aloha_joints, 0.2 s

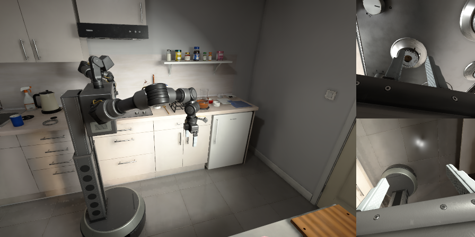R joints 121 39 -127 88 -74 24 134, 566 -388 1076, 0 0 -100, 0 -100 0, 110. L joints 51 132 -78 115 -55 18 79, 120 671 1033, 11 -3 -99, 5 100 -3, 40. Torso joints 777. Base. Camera 196 -1235 1618, 29 87 -40, 95 -31 1
[0.883, 2.295, -1.365, 1.999, -0.968, 0.310, 1.371, 0.36, 2.105, 0.688, -2.223, 1.535, -1.292, 0.415, 2.343, 1.00, 0.777, 0.000, 0.000, 0.000]

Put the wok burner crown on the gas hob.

[0.887, 2.302, -1.375, 1.996, -0.964, 0.313, 1.361, 0.36, 2.108, 0.690, -2.220, 1.547, -1.294, 0.411, 2.352, 1.00, 0.777, -0.012, 0.000, 0.060]
